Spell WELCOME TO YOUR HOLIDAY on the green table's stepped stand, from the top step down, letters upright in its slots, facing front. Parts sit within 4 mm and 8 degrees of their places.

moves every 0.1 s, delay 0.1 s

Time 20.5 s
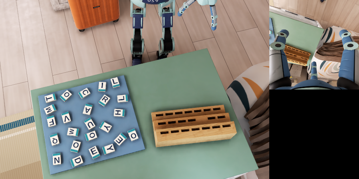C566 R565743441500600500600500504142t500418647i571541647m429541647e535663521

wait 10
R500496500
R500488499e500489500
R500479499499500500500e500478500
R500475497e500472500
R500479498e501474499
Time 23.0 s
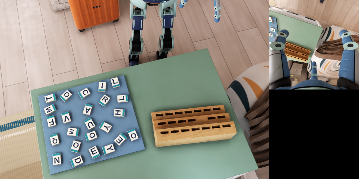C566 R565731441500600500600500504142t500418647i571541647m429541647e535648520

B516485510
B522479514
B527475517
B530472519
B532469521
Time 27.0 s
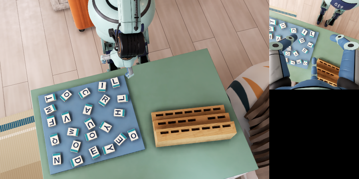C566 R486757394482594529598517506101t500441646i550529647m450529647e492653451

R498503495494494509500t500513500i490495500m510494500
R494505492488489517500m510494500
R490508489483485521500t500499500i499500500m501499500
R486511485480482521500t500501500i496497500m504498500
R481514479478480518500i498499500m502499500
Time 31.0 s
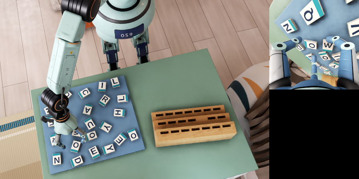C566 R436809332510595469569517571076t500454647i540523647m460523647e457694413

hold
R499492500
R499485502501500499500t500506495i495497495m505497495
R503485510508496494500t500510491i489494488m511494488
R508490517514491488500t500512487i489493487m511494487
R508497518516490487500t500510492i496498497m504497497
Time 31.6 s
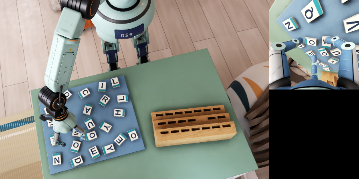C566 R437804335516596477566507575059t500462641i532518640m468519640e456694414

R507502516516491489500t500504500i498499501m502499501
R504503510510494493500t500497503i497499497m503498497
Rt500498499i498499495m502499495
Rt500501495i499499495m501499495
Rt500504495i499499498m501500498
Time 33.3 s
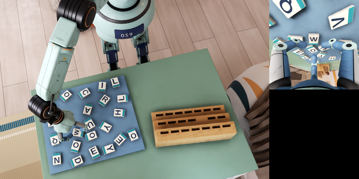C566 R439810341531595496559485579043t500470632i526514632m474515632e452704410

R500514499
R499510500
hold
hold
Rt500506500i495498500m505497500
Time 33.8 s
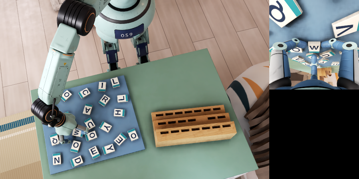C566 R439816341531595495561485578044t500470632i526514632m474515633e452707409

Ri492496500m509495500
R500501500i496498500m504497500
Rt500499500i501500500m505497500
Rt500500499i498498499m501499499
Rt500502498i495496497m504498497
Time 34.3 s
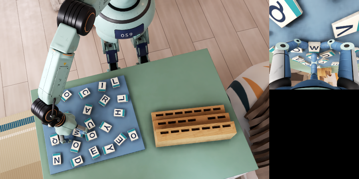C566 R439816341530595495561485578034t500474632i522514633m481511633e452707409

Rt500504498i494495497m504498497
Rt500505498i494495497
hold
hold
R500497500m501499500
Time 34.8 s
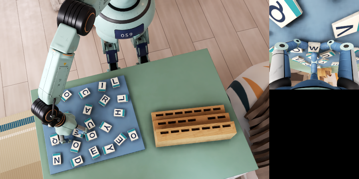C566 R439816341530595495561485578030t500474632i520514632m485509630e452707409

R501492500
R500486500i497493497
R503481500499499499500
R521479500491494497500
R541479500483489495500
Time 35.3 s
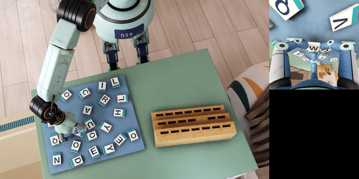C566 R443808341533594491558488581029t500474633i520514632m485508630e454699411

R554478501479486497500
R561478501479485500500
R563480501481485503500
R563482500482485506500
R565482500483485508500
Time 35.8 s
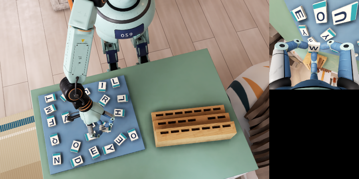C566 R476797341537587466533522592029t500474633i520514632m485508630e470679419

R565483500484484509500
R566484500485483511500i497492498
R565485500487484513500
R565485500488484513500
R566486499489483514500
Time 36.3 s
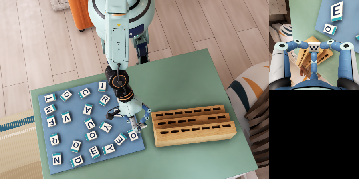C566 R512788341531583454496550587030t500474633i522513633m485508630e491669426

R566488499489483514500
R567488499489483514500
R567489500489484514500
R567489499488485514500
R568490499487485514500
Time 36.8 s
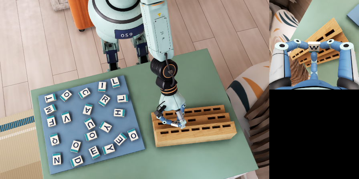C566 R548782341524580445456560567030t500474633i522513634m485508630e510669431

R568491499486486514500
R567492499485487515500i494494496
R566495499485488515500
R558498499487491515500
R546499499489494514500
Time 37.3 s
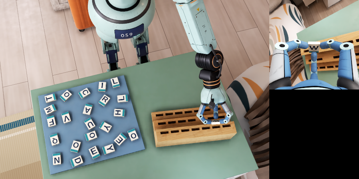C566 R583779341517569430426556538029t500474633i522513633m485508630e531677434

R525500500494497508500
hold
hold
hold
R502506499500499500500
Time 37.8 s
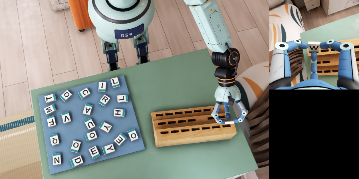C566 R590779341514566427422553533029t500474633i521513633m485508630e535680434

R504513499501499501500
R505516499501498502500
R505513499501498501500
R503508499
hold
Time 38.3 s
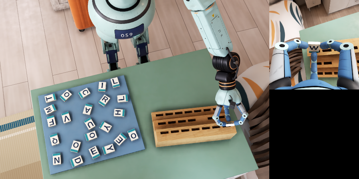C566 R592785340515568428420551532029t500474633i521513633m485508630e538684432

hold
hold
R500507500500500501500t500504498i496492496
R500512500
R499511499499500501500
R497507498496500500500
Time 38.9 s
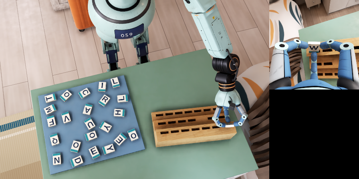C566 R592789340514568428419550531030t500474633i522513633m485508630e539687431

R496505501488500500500
R498504505479499501500
R501505508475499502500
R502505508476499502500
R501503505484499502500
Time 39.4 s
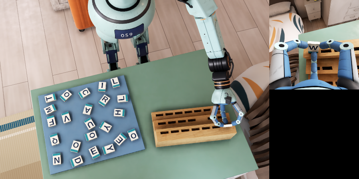C566 R591791342514543411418556514030t500473633i522512633m485508630e545694431

hold
hold
R500500500
hold
R500502503504499504500
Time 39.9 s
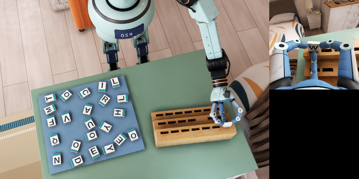C566 R591791342514534407417556508030t500473633i522512633m486508630e546695431

R500503505507498508500
R500503503509499509500
R501503501509500509500t500504498i497496498
R501502500507500506500t500502499i499499499
R501501500505500504500t500499500i501501500m499501500
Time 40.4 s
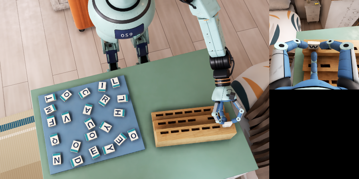C566 R591792344510548413410542513030t500473633i522512633m486508630e545692432

R500501500t500497500i503502500m497502500
Rt500494500i505503500m495503500
Rt500497500i504502500m491505502
Rm492505502
Rt500501500i500501500m493504502
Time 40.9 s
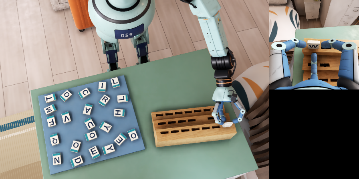C566 R591793344509550414409540514042t500469633i526514633m478512631e545692432

hold
R500499500t500501500
R500496504
R499491508
R499482511
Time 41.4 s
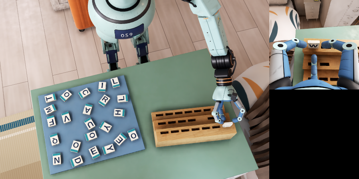C566 R591791346509550414409540514044t500470633i526515633m474515632e545690434

R497475511501502499500
R482479504504511495500
R465487495507521491500
R453492489509528487500
R446493487510531486500
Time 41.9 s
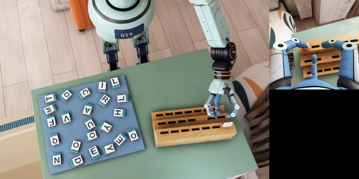C566 R577782346493558419423548541044t500470633i526515633m474515632e538681436

R441495487510532485500
R438498486509533484500
R438501485509533484500
R437503485508533484500
R437503486507532483500
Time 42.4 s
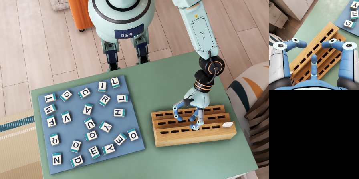C566 R544782339470576442478553582044t500470633i526515633m474515632e525677429

R437505486506532483500
R437507486505532482500
R438509486504531482500
R437510486503532481500
R438511487502531481500
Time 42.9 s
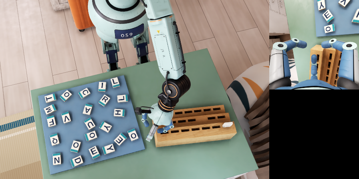C566 R509786331473591469546541579044t500470633i526515633m474515632e507679420

R439513487501530481500
R440515488500530480500
R442517489499530480500
R443518489498530480500
R445521489498530479500
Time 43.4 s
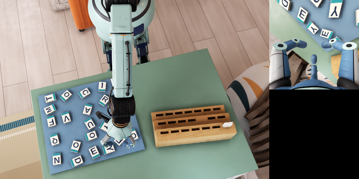C566 R477795324494598479592513537044t500470633i526515633m474515632e485687411

R449522490497528479500
R458520492496524482500
R468516494496520485500
R483509497497511491500
hold
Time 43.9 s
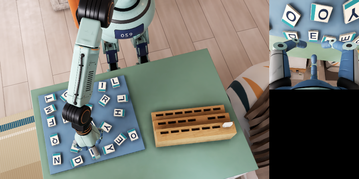C566 R458804320514595473599484498044t500470633i526515633m474515632e468697408

R501500501500500500500
hold
hold
R500512500
R501522500
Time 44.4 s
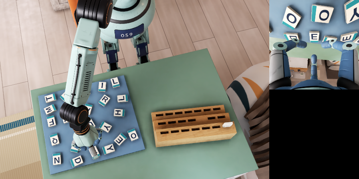C566 R458806320514595473599484498044t500470633i526515633m474515632e468698407

R501524500
R500519500
R500514500
R500509500
hold
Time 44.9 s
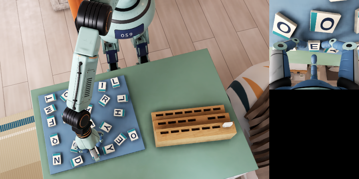C566 R458816320514595473599484498044t500470633i526515633m474515632e467704405

R500501500
hold
Rt500506500i496497500m508495501
hold
R500500500t500506500i496497500m504498501
Rt500499499i499500499m502499499
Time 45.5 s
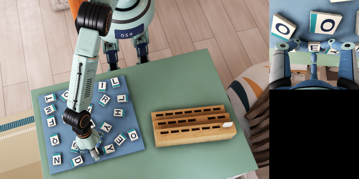C566 R458816320514595473599484498034t500475633i523514633m481511633e467704405

Rt500501498i497498498m502499498
Rt500503497i494496496m505497496
Ri495496497
Rt500504498m504498498
Ri496495498
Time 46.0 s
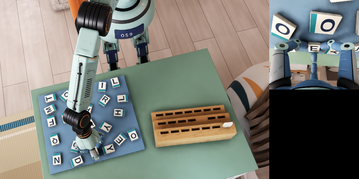C566 R458816320514595473599484498030t500474632i521514632m485508629e467704405

Rt500504499
Ri496494498
R500498500
R500495500
R500490500
R500484500
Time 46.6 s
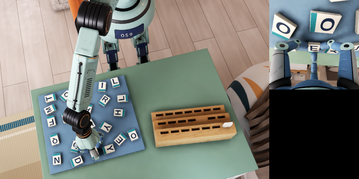C566 R458814320514595473599484498029t500474633i521514632m486508629e467703405

R508479501500495504500
R521476503501486511500
R534475505501479516500
R544474506501475519500
R549474508500474519500
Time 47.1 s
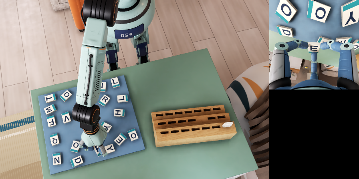C566 R468802322504597475598502521029t500474633i521514632m486508629e479691409

R551475508500473519500i497493498
R552477508499472518500
R555478508498472518500
R557480509497471517500
R557482509497471516500
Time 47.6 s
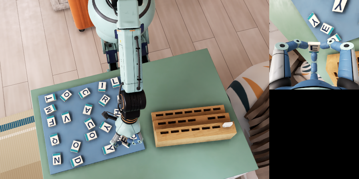C566 R497789327484593468567534566029t500474633i522513633m486508629e499679418

R557484510496472515500
R558485510495471515500
R559487510495470514500
R558489510494471514500
R558491510493471513500
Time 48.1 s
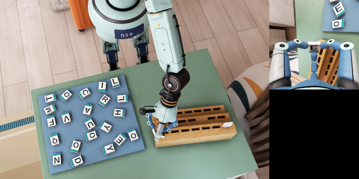C566 R529781332482584450511553584029t500474633i522513633m486508629e514673428

R558493509493470512500
R558495509493470513500
R556498510493470513500
R556501510493470512500
R554504509492470512500
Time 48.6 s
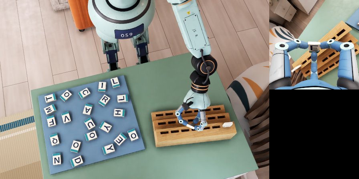C566 R561778338496573432452558565029t500474633i522513633m486508629e526674433

R548507507493472511500
R538508505494476509500
R524511501496484506500
R510516495498493503500
R502515493
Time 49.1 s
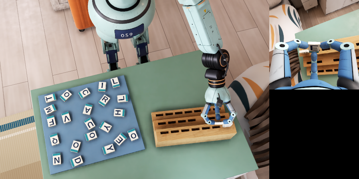C566 R582782340514567427421552533029t500474633i522513633m486508629e532680432

hold
hold
hold
hold
R500507500502499500500
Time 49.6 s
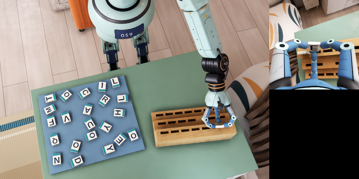C566 R582785339514567427421552532029t500474633i522513633m486508629e533681431

R499513500504498501500
R498512499502499501500
R497507498497500500500
R496505501488500500500
R498504505480500500500
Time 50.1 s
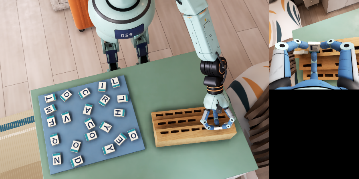C566 R580790338514566426420552531029t500474633i522513633m486508629e534684429

R501505508475499501500
R502505509476498503500
R502503506485499502500
R501501502494500501500
hold
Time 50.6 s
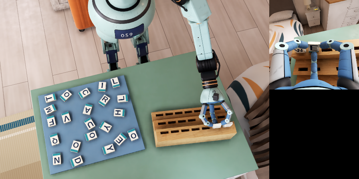C566 R581791341515537408419557510029t500474633i522513633m486508629e541692428

hold
R500501503502499504500
R500502505504498508500
R501502503506499509500
R501503501508500509500t500504498i497495497
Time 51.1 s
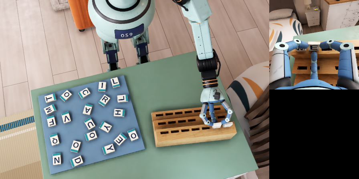C566 R581792343514541410414550510029t500474633i522513633m486508629e541690430

R501503500507500507500t500501499i499498499
R501502500505500504500t500499500i501501500m499501500
Rt500497500i503502500m497502500
Rt500494500i505503500m495503500
Rt500494500i505503500m491505502
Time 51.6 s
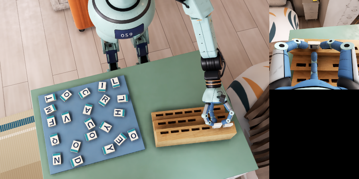C566 R581793343510550414410542514033t500473633i524514633m485509629e540689430

Rt500495501i502501500m491505503
hold
Rt500498501
Rm498501501
Ri499500500
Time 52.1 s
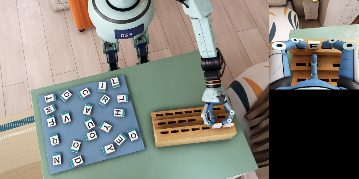C566 R581793343510550414410542514045t500469632i527515633m475515632e540689430

R500498501
R500494505
R499486509
R499478512t500502500
R492480514504505496500t500501499i501500499m498501500
R480492515510512490500
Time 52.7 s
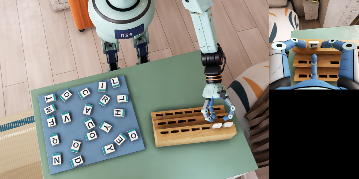C566 R581786347509550414411542515045t500468633i526515633m475515633e537681435

R469501517515518485500
R461505519517521482500
R456506522518524481500
R454507523517525481500
R452507524516527481500
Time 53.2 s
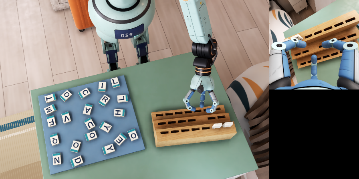C566 R561787358499572430440555558047t500468632i527515632m473516633e526670439

R450508524515528482500
R451509524514528482500
R451509525512529483500
R451509525511530483500
R452510524510530484500
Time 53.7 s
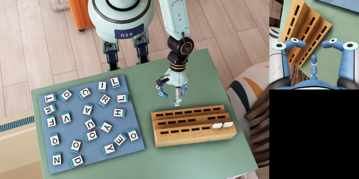C566 R534792372496588452499548588047t500468632i527515632m473516633e511662441

R454511523509531484500
R456511523508531485500
R457510522507531486500
R458510522507532486500
R460510522506532486500
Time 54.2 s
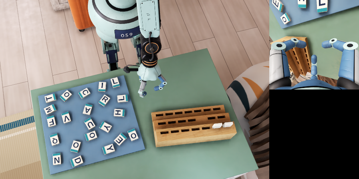C566 R510796384500595468561525575047t500468632i527515632m473516633e498659441

R461510521505533487500
R463509519504533488500
R466509518503532488500
R468509518502532488500
R469508517501533488500
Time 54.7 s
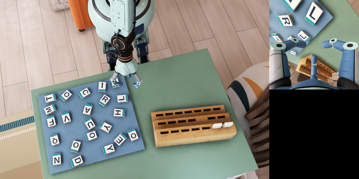C566 R489801394507596473597500524047t500468632i527515632m473516633e486659440

R473507514501531490500
R479506512501526492500
R487504507500517494500
R494501503500508497500
hold
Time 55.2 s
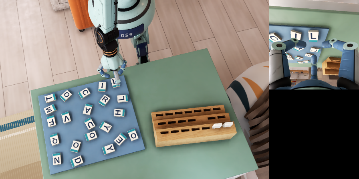C566 R478804400509595470596484479047t500468632i527515632m473516633e479660438

R500500500
hold
R500505500
R500515501500499500500
R500521501
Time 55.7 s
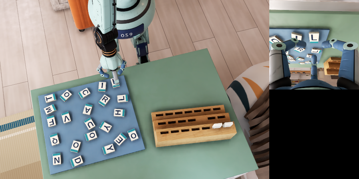C566 R478807401509595470596484479047t500468632i527515632m473516633e478662435

R499521501
R500516501
R500511501
R500506500
R500502500
